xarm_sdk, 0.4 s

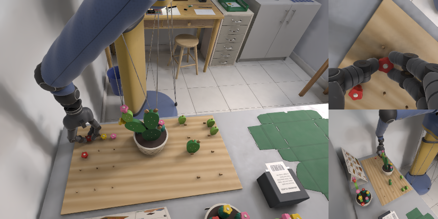R -11 -787 38, 0 -1 -100, 52 85 -1, 12, tips 0 -17 175, 15 18 177, -15 18 178. Base. Camera 411 -1126 740, -15 65 -75, 96 28 4
arm.set_servo_cartesian([-11.1, -786.9, 37.5, -179.4, 0.4, 148.7])
arm.set_gripper_position(70)
arm.move_thumb(0.0, -17.4, 175.3)
arm.move_index(15.2, 17.5, 177.0)
arm.move_middle(-15.2, 17.6, 177.6)
base.move(0.0, 0.0, 0.0)

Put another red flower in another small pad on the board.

arm.set_servo_cartesian([-1.9, -771.4, 69.6, -179.5, 0.2, 150.4])
arm.set_gripper_position(0)
arm.move_thumb(0.0, 0.7, 167.1)
arm.move_index(15.2, 3.3, 171.5)
arm.move_middle(-15.2, 2.6, 171.6)
